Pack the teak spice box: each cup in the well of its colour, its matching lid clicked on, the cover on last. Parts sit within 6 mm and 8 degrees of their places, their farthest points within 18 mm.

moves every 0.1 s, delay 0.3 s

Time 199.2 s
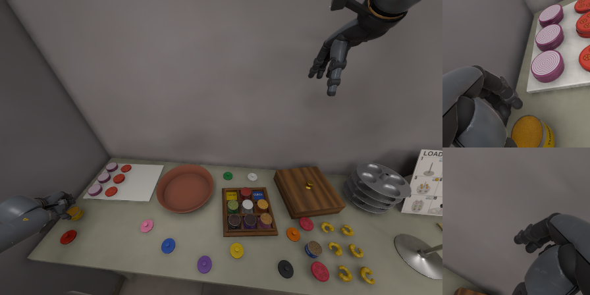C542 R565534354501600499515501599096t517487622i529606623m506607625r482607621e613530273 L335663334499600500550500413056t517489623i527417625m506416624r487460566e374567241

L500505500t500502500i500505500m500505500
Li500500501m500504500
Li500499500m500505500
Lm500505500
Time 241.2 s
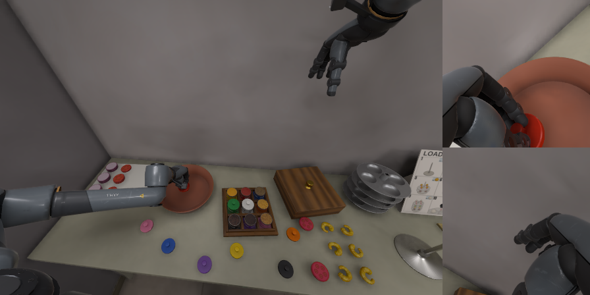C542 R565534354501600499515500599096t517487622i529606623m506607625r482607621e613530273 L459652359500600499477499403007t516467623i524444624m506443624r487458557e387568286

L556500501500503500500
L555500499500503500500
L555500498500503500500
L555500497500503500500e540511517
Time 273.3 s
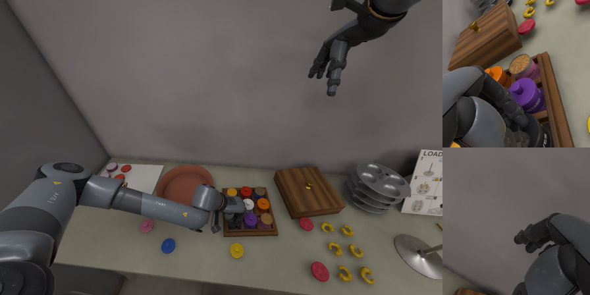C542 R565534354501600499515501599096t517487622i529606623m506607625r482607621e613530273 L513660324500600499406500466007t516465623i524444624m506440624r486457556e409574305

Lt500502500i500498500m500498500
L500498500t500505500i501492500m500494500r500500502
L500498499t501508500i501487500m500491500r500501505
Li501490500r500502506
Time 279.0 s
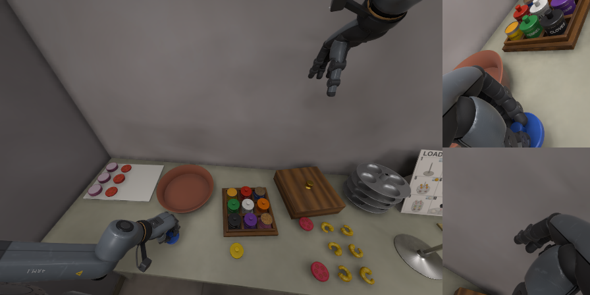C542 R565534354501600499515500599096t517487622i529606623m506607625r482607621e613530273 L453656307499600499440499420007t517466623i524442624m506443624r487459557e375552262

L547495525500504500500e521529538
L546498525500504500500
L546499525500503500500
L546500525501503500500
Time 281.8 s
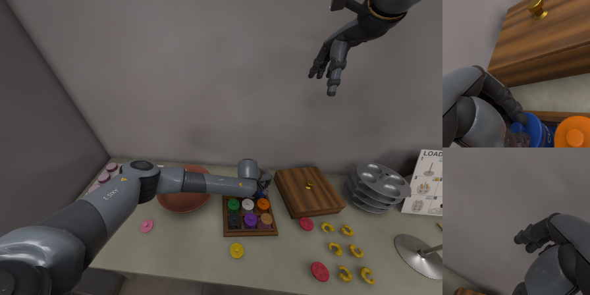C542 R565534354501600499515501599096t517487622i529606623m506607625r482607621e613530272 L545660358499600499422498437007t517466623i524443624m506443624r487458557e447582313

L499515500
L498505500t503477491i499511496m500511495
L498499501
L499496500e497495503
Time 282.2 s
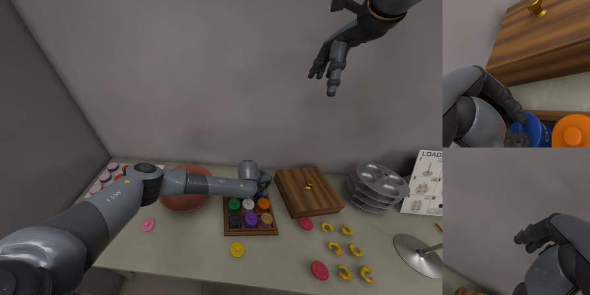C542 R565534354501600500515500599096t517487622i529606623m506607625r482607621e614530274 L547661360500600500422499437007t516466623i524443624m506442624r486457556e450583314

L499495499
hold
hold
hold
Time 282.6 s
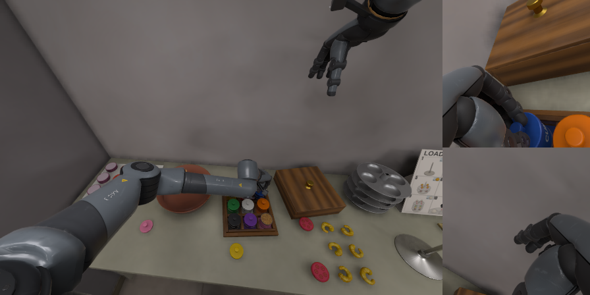C542 R565534354500600499515501599096t517487622i529606623m506607625r482607621e613530272 L545660358499600498422498437007t516466623i524443624m506442624r486457556e447582312

L500500501
hold
hold
L499499500
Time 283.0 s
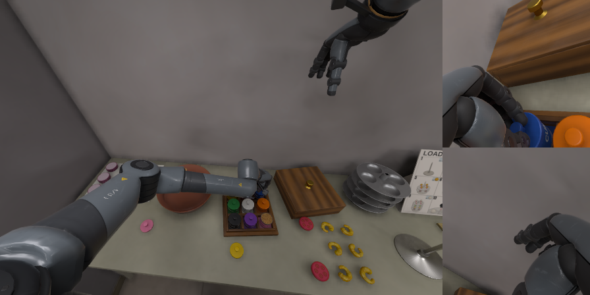C542 R565534354501600499515500599096t517487622i529606623m506607625r482607621e613530273 L546659358499600499422498437007t516466623i524443624m506442624r486457556e448581313

hold
hold
hold
L500502499t501488496i500506498m500506497
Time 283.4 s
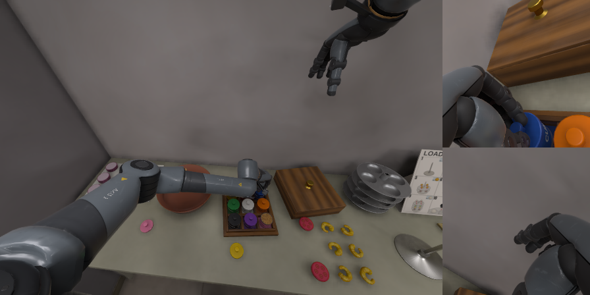C542 R565534354501600499515501599096t517487622i529606623m506607625r482607621e613530273 L545659359499600499422498437007t516466623i524443624m506442624r486457556e447581313

L500504498t499500500i500501500m500501500
Lt500501500i500499500m500499500
Lt500501500i500498500m500498500
L500499500t501501500i500497500m500497500
L500498500t500502500i500497500m500497500
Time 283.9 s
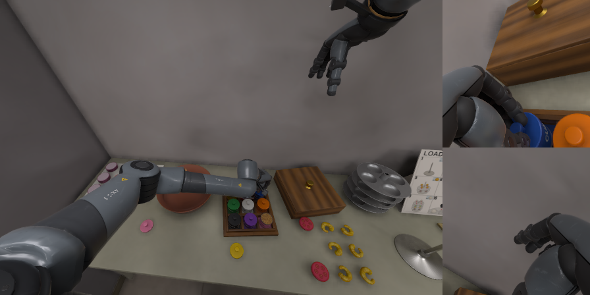C542 R565534354501600499515501599096t517487622i529606623m506607625r482607621e613530273 L545660358499600499422498437008t516467623i524442624m506442624r486457556e447582313

Lt500507500i501491500m500490500r500501504
L500498500i501491500m500490500r500503506
Lm500494500r500502507
Lt501502500r500501506
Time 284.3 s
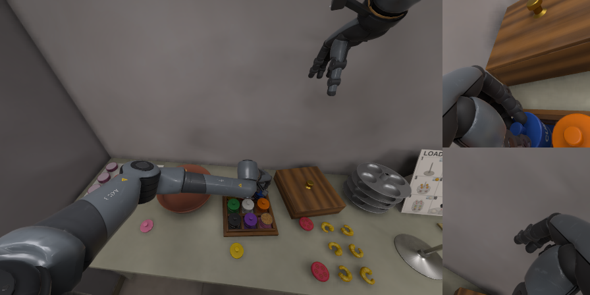C542 R565534354501600499515501599096t517487622i529606623m506607625r482607621e613530273 L545660358499600499422498437014t516469623i525439624m506439624r486457556e447582313

Lm500501500r500500504
Lr500500503
Li500500501
hold
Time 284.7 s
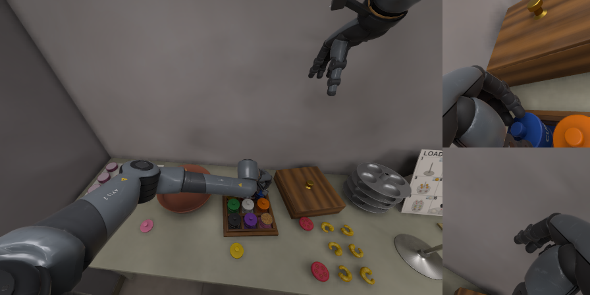C542 R565534354501600499515501599096t517487622i529606623m506607625r482607621e613530273 L546660358499600499422498437028t516475623i526431624m506430624r487460563e447581313

L500500499
Li500501500
L500500499
hold
hold
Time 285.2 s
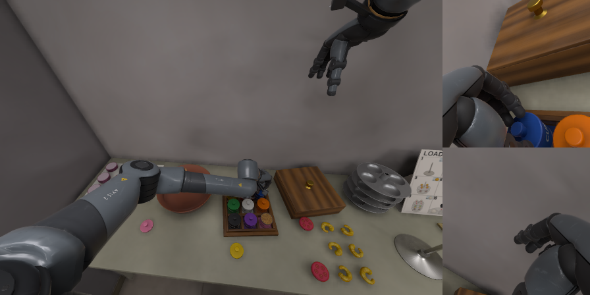C542 R565534354501600499515501599096t517487622i529606623m506607625r482607621e613530273 L545660358499600499422498437028t517475623i526430625m506431624r487460566e447582313

hold
L500490500
L500481499
L494480497500499500500
L484485495500498500500
L470492492500497500500
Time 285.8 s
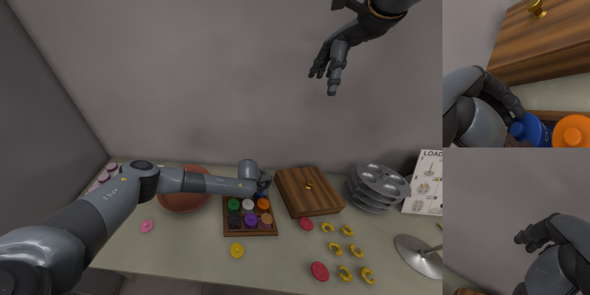C542 R565534354501600499515501599096t517487622i529606623m506607625r482607621e613530273 L546658358499600499422498437028t517475623i526431625m506431624r487460566e447581313

L457498489500495500500
L449500486500494500500e451498489
L446500485499494500500e450495486
L446500485499494500500e451494482
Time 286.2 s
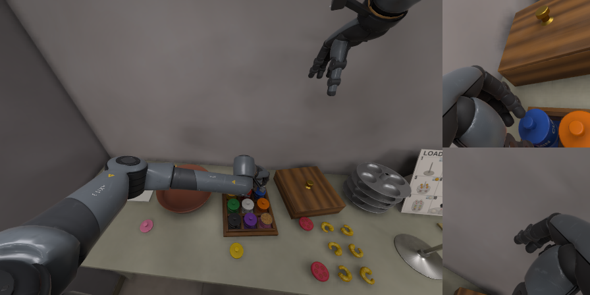C542 R565534354500600499515501599096t517487622i529606623m506607625r482607621e613530273 L539652356499600499424499435028t517475623i526431625m506431624r487460566e437579314

L446500485500494500500e453493479
L447500485500494500500
L446501485499494500500
L446501485499494501500
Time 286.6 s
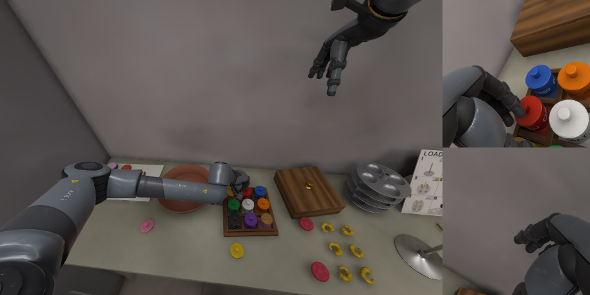C542 R565534354500600499515501599096t517487622i529606623m506607625r482607621e613530273 L516652350499600499430499428028t517475623i526431625m506431624r487460566e416578308

L446500485500494501500
L447500485500494500500e466479468
L447501485500494500500e469476467
L446501486500493500500e473475466
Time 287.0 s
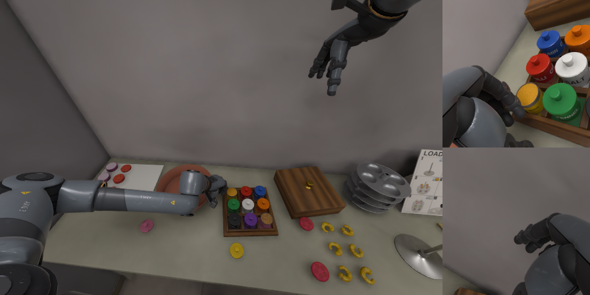C542 R565534354500600499515501599096t517487622i529606623m506607625r482607621e613530273 L492652343499600499437499422028t517475623i526431625m506431624r487460566e397573296

L446500486500493500500e477473466
L446500485500494500500
L446501485499494500500
L446502485500494500500
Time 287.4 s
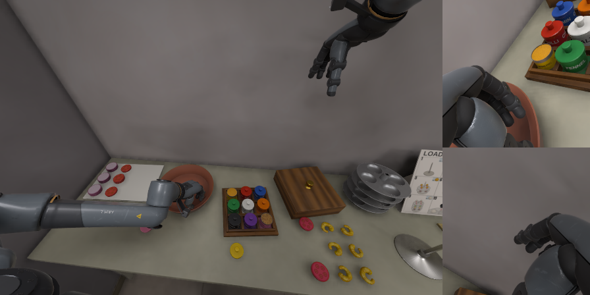C542 R565534354500600499515501599096t517487622i529606623m506607625r482607621e613530273 L469652337500600499445499416028t517475623i526431625m506431624r487460566e383564281

L447504486500494500500
L448508486500494500500
L450512487500494500500
L457519488500495500500
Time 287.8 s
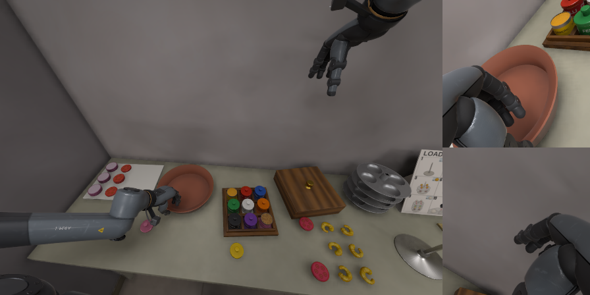C542 R565534354500600499515501599096t517487622i529606623m506607625r482607621e613530273 L445652330500600500453499412028t517475623i526431625m506431624r487460566e376550267

L465524490499496500500
L478524493499497500500
L489521496e499516499
L497513499e500511502
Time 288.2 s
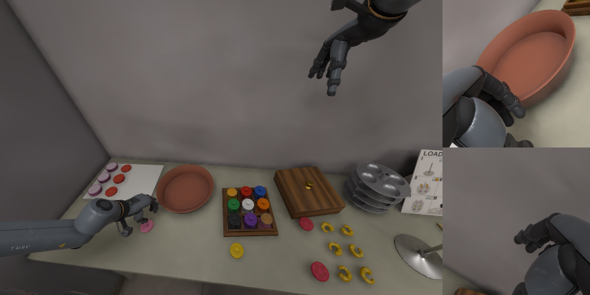C542 R565534354500600499515501599096t517487622i529606623m506607625r482607621e613530273 L424657324499600500460499408028t517475623i526431625m506431624r487460566e374544258

Le500504501
hold
hold
hold
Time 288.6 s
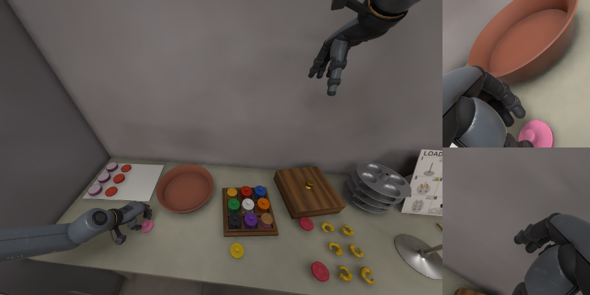C542 R565534354501600499515501599096t517487622i529606623m506607625r482607621e613530273 L418665322499600499463498407028t517475623i526431625m506431624r487460566e374549257

hold
L499507500i500501500
L499513500t500495499i500504499m500502499
L499515499t500499501i500503500m500502501
L500514499t500497501i500505500m500504501
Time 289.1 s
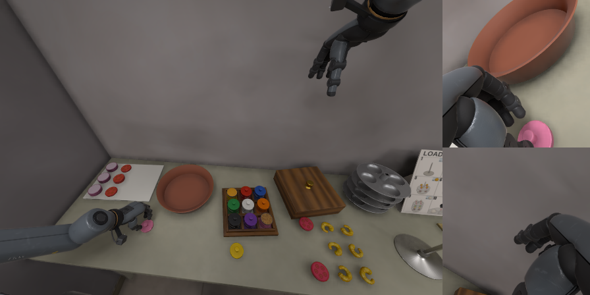C542 R565534354501600499515501599096t517487622i529606623m506607625r482607621e613530273 L418666322499600499463498407028t517475623i526431625m506431624r487460566e374550257

L500509500t500498501m500504501
L500504500t500495500i500505500m500506500
Lt500495500i500505500m500506500
L500501500t500495500i500505500m500506500
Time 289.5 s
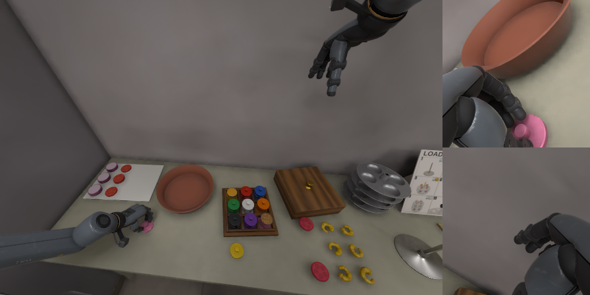C542 R565534354501600499515501599096t517487622i529606623m506607625r482607621e613530273 L417672322499600498463498407023t517473624i525435625m506433625r487460566e374556256

L500501500t500495500i499505500m500506500
Lt500500499i500501500
Lt501489497i500505498m500505497r500500499
Lt502479492i499509496m500508495r500500497
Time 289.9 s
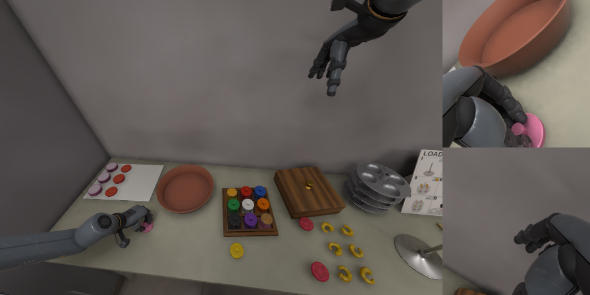C542 R565534354501600499515501599096t517487622i529606623m506607625r482607621e613530273 L417673322499600499463498407012t517469624i525440625m506440625r487460566e374557256

L500501500t502476491i499510496m500509495
Lt502478492i499510496r500500497
Li499511496m500510495r500500497
hold
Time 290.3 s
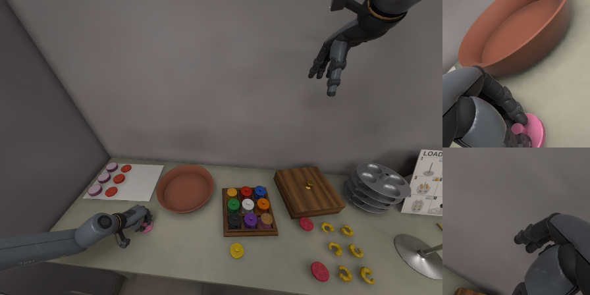C542 R565534354501600499515501599096t517487622i529606623m506607625r482607621e613530273 L417673322499600499463498407008t517467623i524442624m506442625r487460565e374557256

L500495500t503478492m500511495r500500497
L500486500
L504476500t503477491i499512496r500499497
L510468500t503476491
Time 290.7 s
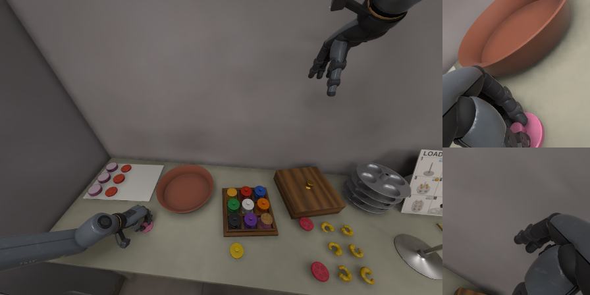C542 R565534354501600499515501599096t517487622i529606623m506607625r482607621e613530273 L417673322499600498463498407007t517466623i524442624m506442624r487460561e374557256

L518466501i499512495m500512494r500499498
L527470500t503476490r500499498
L535475501
L542480501
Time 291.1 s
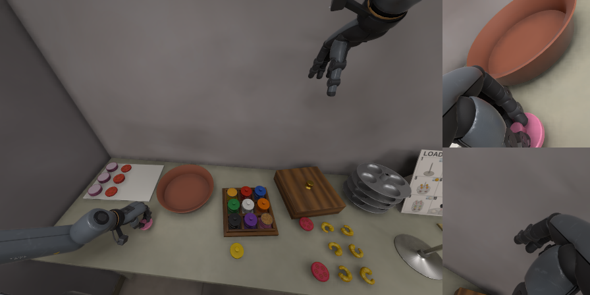C542 R565534354501600499515501599096t517487622i529606623m506607625r482607621e613530273 L419663322499600499463499407007t517466623i524442625m506442624r487459558e374548257

L548485500
L551490500
L553495500
L554498501
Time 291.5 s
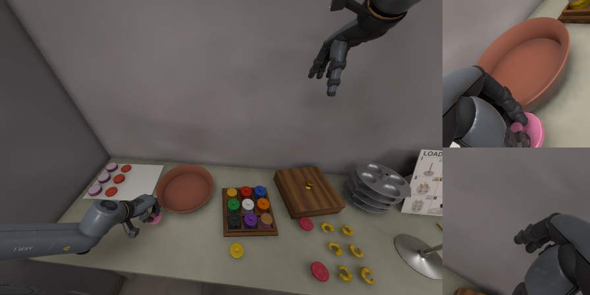C542 R565534354501600499515501599096t517487622i529606623m506607625r482607621e613530273 L434652323499600499463499407007t517465623i524442624m506442624r486458556e375543260

L554499501e514545527
L554499501e520546529
L555499501e525547529
L554500501500499500500e531545529
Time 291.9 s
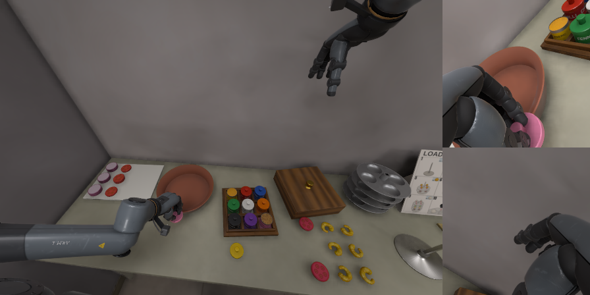C542 R565534354501600499515500599096t517487622i529606623m506607625r482607621e613530273 L457650323499600499463499407007t517465623i524442624m506442624r486458556e376558268

L554500502e536541529
L554500501e540536528
L554500500e544533526
L554499501e547528523
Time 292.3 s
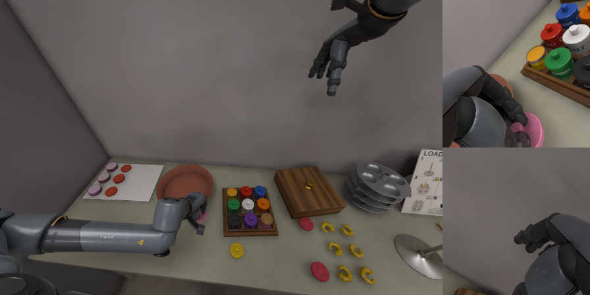C542 R565534354501600499515501599096t517487622i529606623m506607625r482607621e613530273 L481650324499600499463499407007t517465623i524442624m506442624r486458556e387578280

L554500501e550524521
L554500501e551519518
L554500500e552516515
L554501500e552512512
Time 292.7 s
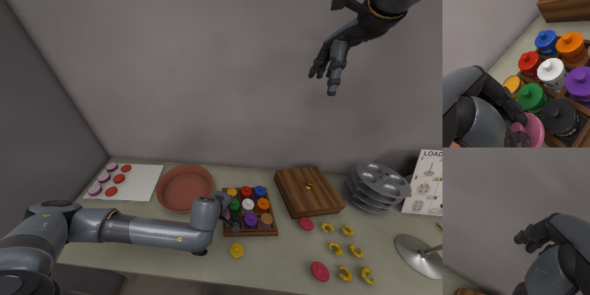C542 R565534354501600499515501599096t517487622i529606623m506607625r482607621e613530273 L505650324499600499464498407007t517465623i524442624m506442624r486458556e406592291

L552503501e551509509
L549505501501500500500e548506505
L539508500e539504502
L526510500e526502499
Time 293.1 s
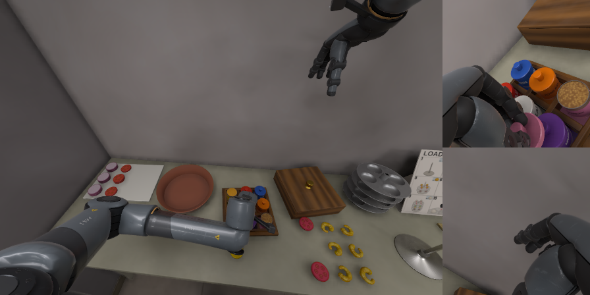C542 R565534354501600499515501599096t517487622i529606623m506607625r482607621e613530273 L528650324499600499464498407007t517465623i524442624m506442624r486458556e429599298

L514508500
L505504500
hold
hold
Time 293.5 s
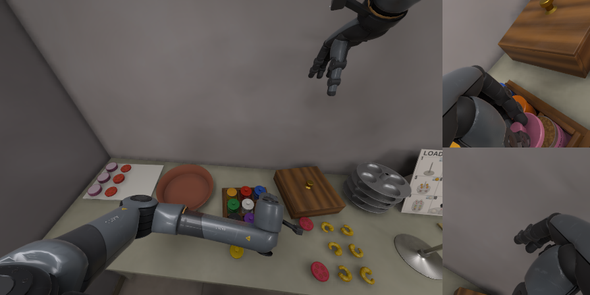C542 R565534354501600499515501599096t517487622i529606623m506607625r482607621e613530273 L545654325498600499464499407007t517465623i524442624m506442624r486458556e446601299

hold
L500506500
L500513500500500499500
L500514500
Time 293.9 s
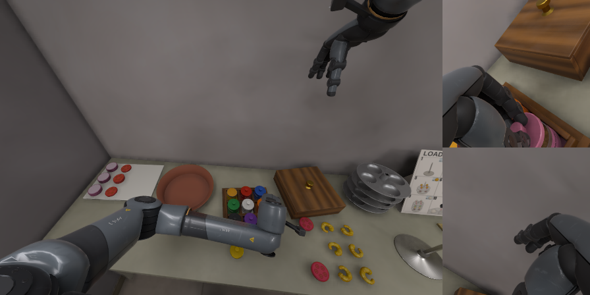C542 R565534354501600499515501599096t517487622i529606623m506607625r482607621e613530273 L547655325499600500464499407007t517465623i524442624m506442624r486458556e448601299

L499512501
L500512500
L500514500
L499517499
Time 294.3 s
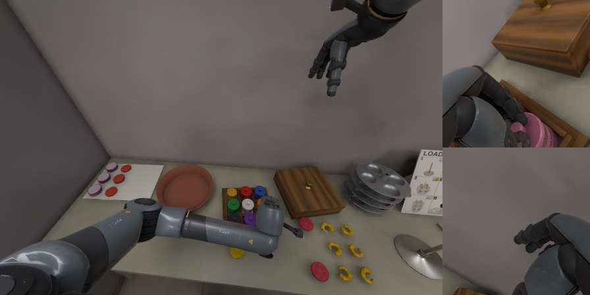C542 R565534354501600499515501599096t517487622i529606623m506607625r482607621e613530273 L547659325500600500464500407007t517465623i524442624m506442624r486458556e447602298

L499519500
L499512500
L499504500e499499502
L499499500e499498503
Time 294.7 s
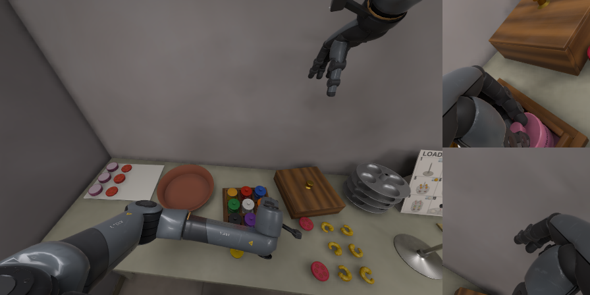C542 R565534354501600500515500599096t517487622i529606623m506607625r482607621e614530274 L548662326501600500463501407007t517465623i524442624m506442624r486458556e449603298

L499496500e499498502
L499495500
L499496499
hold
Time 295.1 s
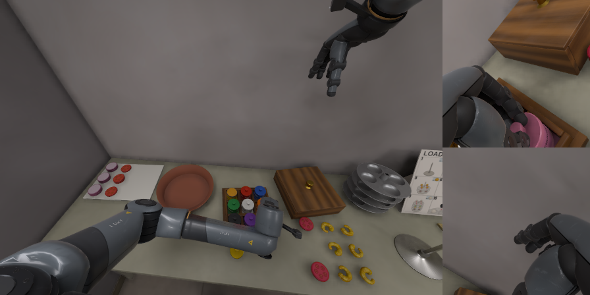C542 R565534354500600499515501599096t517487622i529606623m506607625r482607621e613530272 L547661325500600499464499407007t517465623i524442624m506442624r486458556e447603297

hold
hold
hold
hold
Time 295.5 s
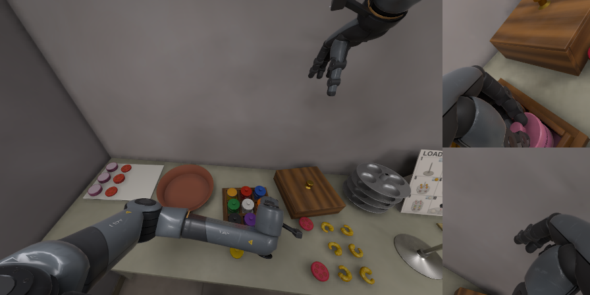C542 R565534354501600499515500599096t517487622i529606623m506607625r482607621e613530273 L547660325500600500464500407007t517465623i524442624m506442624r486458556e448602298

L500501499t502479492i499510496m500510495r500499500
L500503499t501491497i500504498m500504498
Lt500501500i500499500m500499500r500501500
Lt500501500r500501500
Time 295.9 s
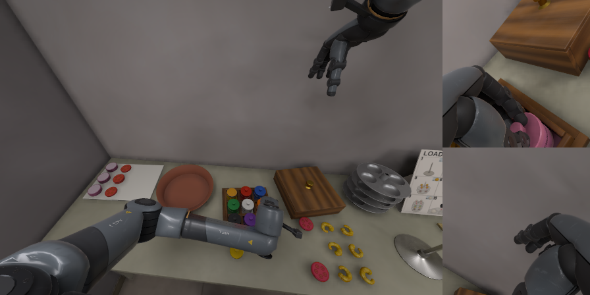C542 R565534354500600499515501599096t517487622i529606623m506607625r482607621e613530272 L547660325500600500464500407007t517465623i524442624m506442624r486458556e447602298

L500499500t500501500i500498500m500498500
L500498499t500501500i500498500m500498500
Lt500504500i500495500m500495500r500500501
L500498500t500508500i501490500m500490500r500501505
